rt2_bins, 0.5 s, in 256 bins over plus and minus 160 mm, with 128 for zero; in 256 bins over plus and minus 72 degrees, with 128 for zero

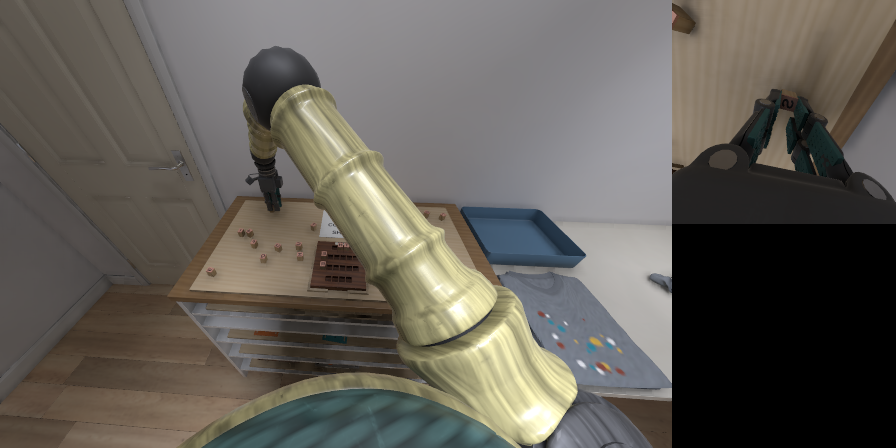R 932 -77 61, 0 0 -100, 90 -44 0, 19. Head -22 41. Camera 130 -32 620, 70 -28 -66, -37 -93 0

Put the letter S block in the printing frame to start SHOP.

0 57 105 158 128 128 194 255 128 128
